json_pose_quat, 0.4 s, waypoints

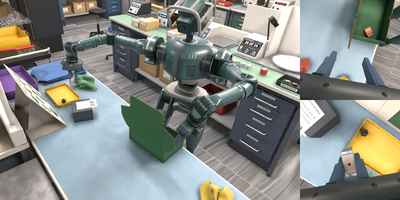R 373 -593 993, 19 7 -98, 41 -91 1, 22. L 584 201 1069, -9 -33 -94, -96 27 0, 60. Base. Camera 1277 399 1726, -74 -37 -56, -47 88 4
{"right": {"position": [0.373, -0.593, 0.993], "rotation": [0.016, -0.972, -0.211, -0.102], "gripper": 0.022}, "left": {"position": [0.584, 0.201, 1.069], "rotation": [0.138, 0.595, -0.784, 0.106], "gripper": 0.060}, "base": [0.000, 0.000, 0.000]}

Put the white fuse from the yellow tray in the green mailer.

{"right": {"position": [0.377, -0.445, 0.994], "rotation": [0.030, -0.951, -0.290, -0.101], "gripper": 0.018}, "left": {"position": [0.584, 0.202, 1.069]}}
